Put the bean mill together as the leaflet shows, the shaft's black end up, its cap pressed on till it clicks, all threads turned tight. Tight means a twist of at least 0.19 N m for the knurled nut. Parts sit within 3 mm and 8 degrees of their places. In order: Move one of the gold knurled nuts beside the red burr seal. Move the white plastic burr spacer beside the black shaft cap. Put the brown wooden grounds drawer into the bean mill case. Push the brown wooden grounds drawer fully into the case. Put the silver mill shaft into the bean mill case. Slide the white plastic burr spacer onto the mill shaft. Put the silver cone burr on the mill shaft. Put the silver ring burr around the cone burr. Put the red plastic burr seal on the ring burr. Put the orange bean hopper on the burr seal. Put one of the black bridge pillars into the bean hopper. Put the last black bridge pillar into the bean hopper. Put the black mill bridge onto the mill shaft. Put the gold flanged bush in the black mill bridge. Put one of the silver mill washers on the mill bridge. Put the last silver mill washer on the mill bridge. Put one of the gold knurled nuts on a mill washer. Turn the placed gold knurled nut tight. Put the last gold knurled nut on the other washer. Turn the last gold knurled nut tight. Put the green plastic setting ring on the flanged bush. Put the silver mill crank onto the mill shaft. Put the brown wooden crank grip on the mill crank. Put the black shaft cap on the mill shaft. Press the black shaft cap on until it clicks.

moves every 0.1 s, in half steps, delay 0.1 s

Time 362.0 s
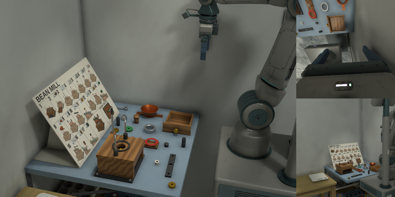C527 R556612567500600500526500597110e621549508

hold
R495500488500498500500
R489498469500494500500
R480508443500488500500
R475528422500482500500
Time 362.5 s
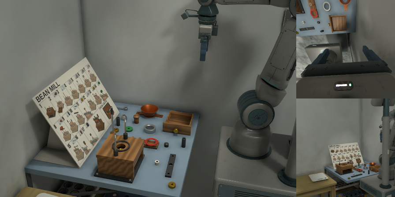C527 R554613560500600500521500598110e624550507

R471542411500480500500
R470548410500482500495
R468550411498482501500
R469552413498480501489
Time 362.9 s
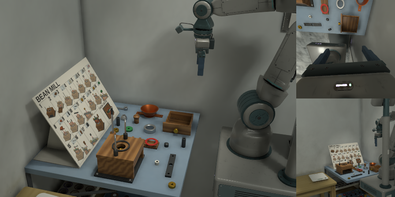C527 R548623541501600500507500600105e627551507

R471554414498482501500
R471556414500482500490
R469556413500482500500
R471556414498482501489
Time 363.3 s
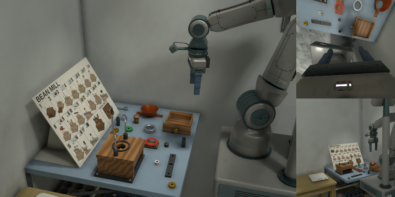C527 R541635523501600501494499600084e624550508

R469558416498482501500
R469558416497482500490
R469560416497482500500
R471560417498482501489
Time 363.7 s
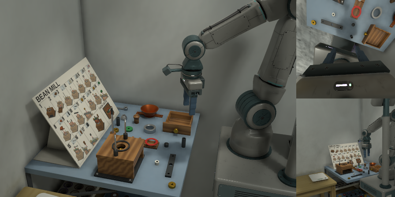C527 R535647505501600500480500598063e612547508

R471560417498482501500
R471562417498482501489
R471562417500482500500
R471564417500482500500
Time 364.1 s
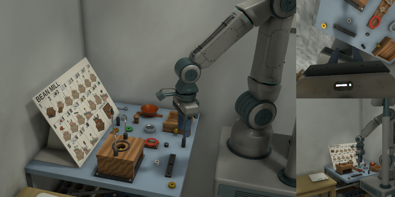C527 R528662485501600501466499594041e594545504

R469566418498482501500
R470566420498484501500
R471566424498484501500
R474568430498484501497
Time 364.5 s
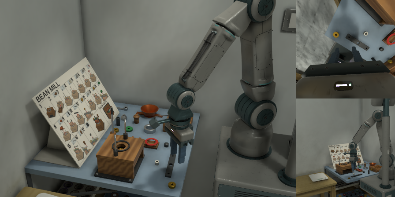C527 R523675470501600501456500590041e572548496

R479562445498488501500
R487550464498492501500
R494530481
R498512494
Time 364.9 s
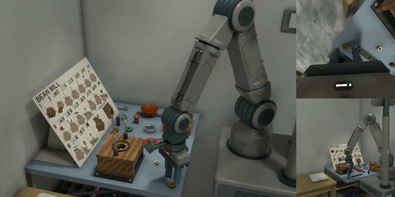C527 R520686461500600500450500587038e560553489

R497502500500500500500
hold
hold
R501506502
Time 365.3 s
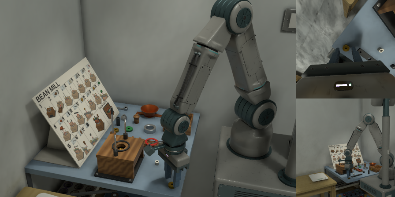C527 R520686461500600500450500587038e559554488

R500518503
R498522504
R500520503
R501512502
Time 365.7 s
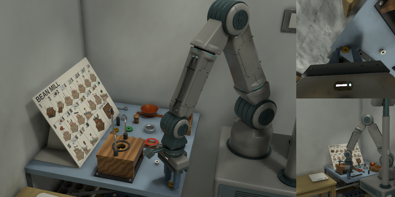C527 R520690462500600500450500587038e556555487

R500506500
hold
hold
R500500500500500500461
hold
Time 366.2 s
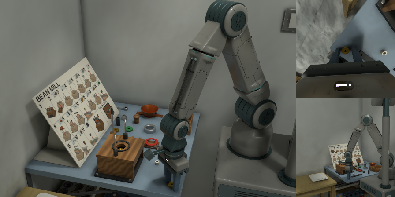C527 R519691462500600500450500587025e555556487

hold
hold
hold
R498486510500498500500
R495466525500496500500
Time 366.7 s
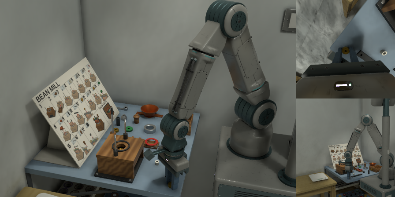C527 R519691462500600500450500586023e556555487

R491458550500494500500
R484464577500492500500
R481476591502494499500
R479486595502494499500
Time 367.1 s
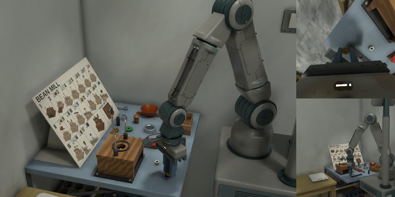C527 R517683474500600500446500584023e562551497

R480496596500494500500
R479506598500494500500
R481520588500494500500e477508522
R485534571500492500500
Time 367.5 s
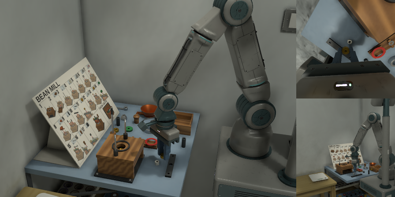C527 R513683495501600500442501582023e560552504

R491536548
R497532524501496502500
R500520506
R500508500
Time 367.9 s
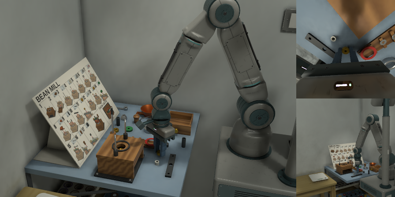C527 R511690503500600500439500579023e554555506

hold
hold
R500500500500500500510
hold
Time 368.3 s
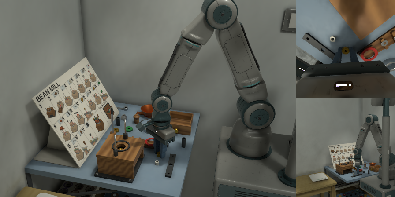C527 R511691503500600500439500579023e553555506

hold
hold
hold
R500486497505488493500
R501466492512470487500
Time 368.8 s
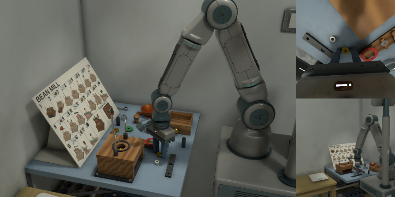C527 R511690503501600500438500578033e554555505

R500458484520456483500
R497464479524448479497
R494476471527446482500
R490488467529446485500
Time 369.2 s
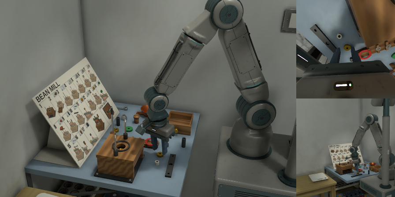C527 R510682500511598517415500553030e555554499

R491498468529446488500
R489506472531444489500
R490512479527450495500
R492514488521460497500
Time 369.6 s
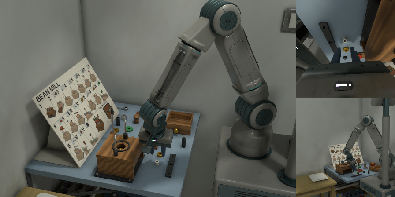C527 R508682493507590542401501515030e550558489

R496510498514476498500
R498506501506490500500
hold
R500500500500500500500
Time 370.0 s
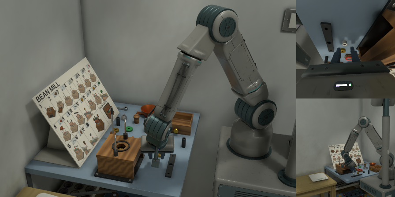C527 R507684493500586550400501500030e549559486

hold
hold
R503506500
R504518502
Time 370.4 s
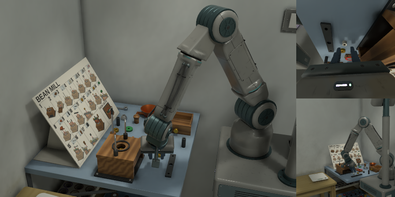C527 R507684493501586551400501500030e548560485

R504522502
R503518500498500501500
R500512500
hold
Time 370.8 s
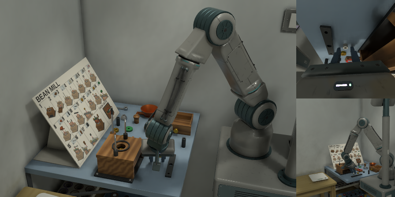C527 R508688493500587550400500500030e546561484

hold
hold
R500500500500500500470
hold
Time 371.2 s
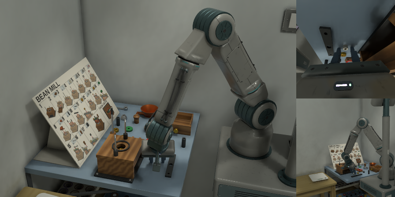C527 R508689493500587550400500500015e546561484

hold
hold
R503492500500504500500
R507468505500516500500
R515444514500530500500
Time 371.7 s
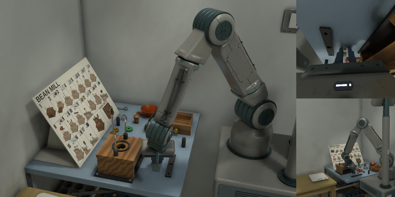C527 R509686493503587550400500505015e548560485

R526442527500542500500
R535456541500548500500
R542478548502548499500
R546494553502548499500
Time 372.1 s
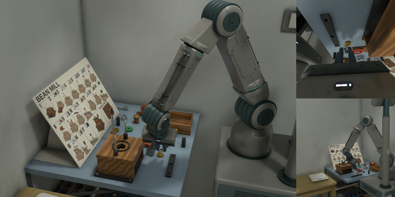C527 R514677499516587547406500533015e554555492

R547512552500548500500
R545526549500548500500
R537538540500548500500
R526544530500546500500
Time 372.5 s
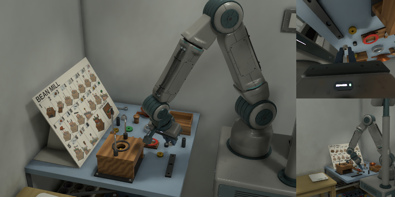C527 R525682511534586537426500568015e551556496

R516542518500532500500
R508532506500518500500
R502518499500508500500
hold
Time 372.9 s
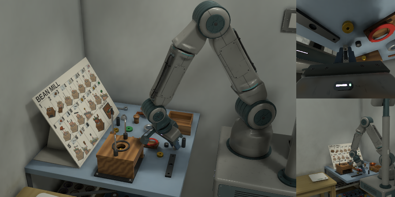C527 R527688513540586531439500579015e545560497

R500500500
hold
R500500500500500500510
R500500500500500500509
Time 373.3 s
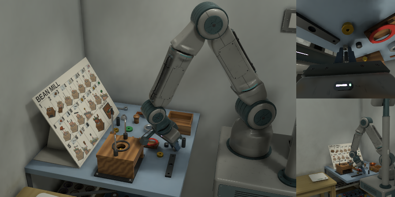C527 R527689513540586531439500579015e545560497

hold
hold
R498494501498502501500
R500470506497514503500
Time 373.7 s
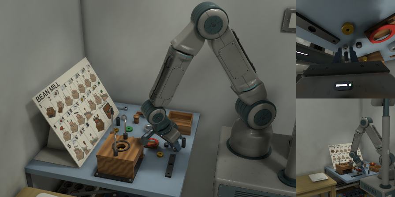C527 R527688513540587530439500580024e545559497

R500448513495526507500
R499440527495534510500
R498444541494536511500
R498454552495538512500
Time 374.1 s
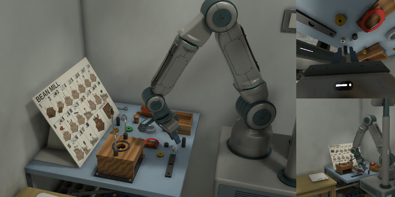C527 R527678517540590520456500590024e557553503

R497464561495538512500
R495474565496538511500
R494484566498538513503
R495494565499538514500
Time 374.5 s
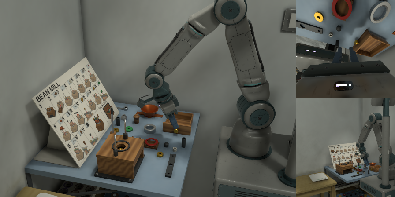C527 R526671530535594506483500599024e563551510

R494502561500538513500
R493514553500536513500
R495522544500536513500
R498526528501532510500
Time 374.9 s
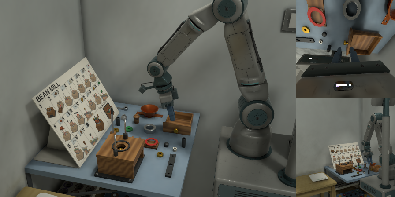C527 R525672542526597497511500599027e562552514

R496526514502524509500
R497516505
R500504500501504502500
hold
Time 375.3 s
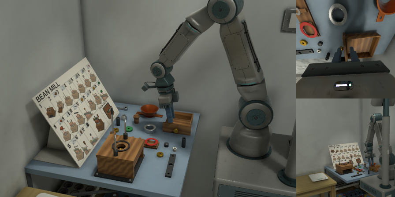C527 R525677545520598494526500597027e560552516

hold
R500524500
R502548499
R502554499
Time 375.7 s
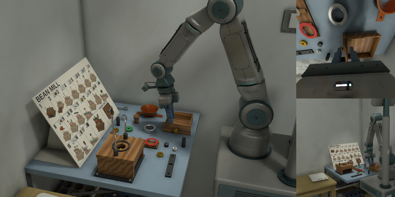C527 R525680545520598494526500597027e556554517

R502542499
R500522500
hold
R500500500
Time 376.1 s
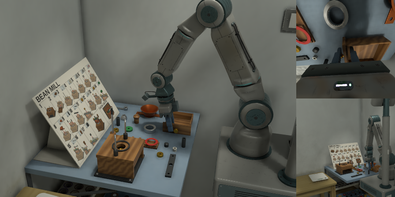C527 R525687545521598494526500597027e552557518

hold
R500500500500500500473
hold
hold
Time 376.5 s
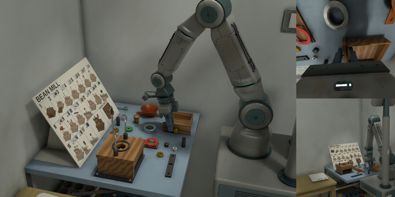C527 R525687544520598494526500597011e552557518

hold
R500494500500498500500
R499466493500484500500
R500436482500468500500
R500422463500458500500
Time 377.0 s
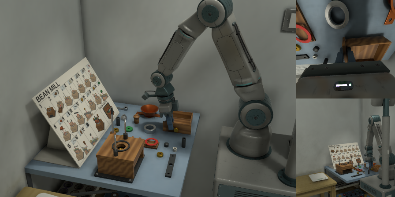C527 R525680543521598497514500599011e558553516

R498426446500456500500
R497434429500454500500
R499442416500454500500
R498452406502454499500
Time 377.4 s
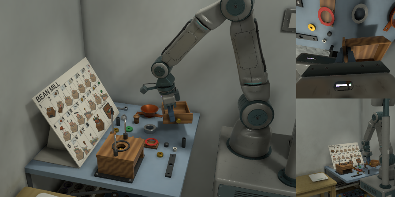C527 R524667531520598503484500599011e574548508

R496460400499454498500
R495468396499456498500
R495472396499456498500
R496480395500456500500
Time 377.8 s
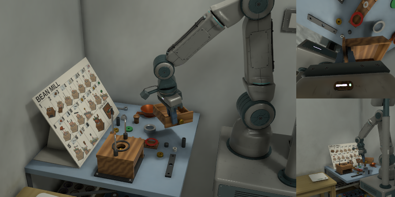C527 R523659509519598510452500588011e581546504

R495486393500454500500
R496492398500454500500
R494498405499454498500
R494506413499454498500
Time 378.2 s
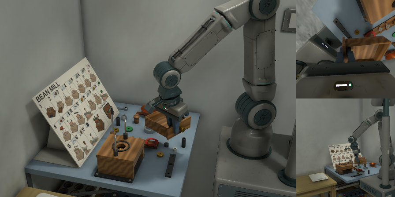C527 R522656487514598516425500566011e580547500

R494510423498454501500
R496518440498454501500
R497526457500458500500
R496544477500470500500
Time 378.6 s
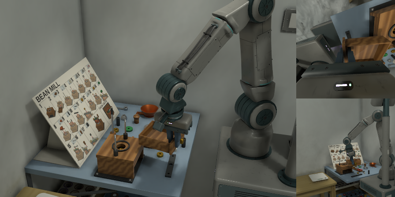C527 R521659472508598520407500537011e574548496

R498562491500482500500
R500582500
R500590500e439524466
R501576502
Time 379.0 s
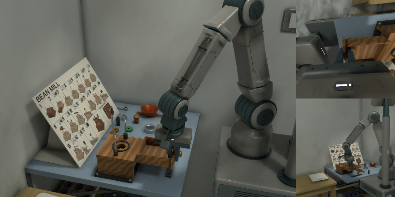C527 R521677470506598521403501526011e563552491

R501552502
R500526503
hold
R500500500
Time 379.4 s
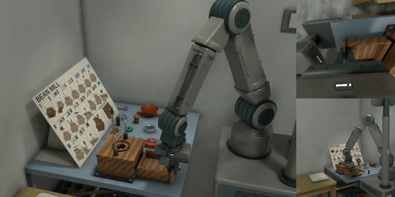C527 R521684470506598521403500526011e558554488

hold
hold
R498500501
R496502501
R493504501
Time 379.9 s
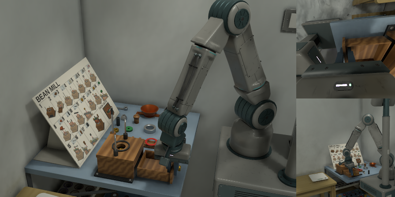C527 R520685470506598521404500526011e557555488

R493504501500500503500
R494502502
R493500504
R489500502
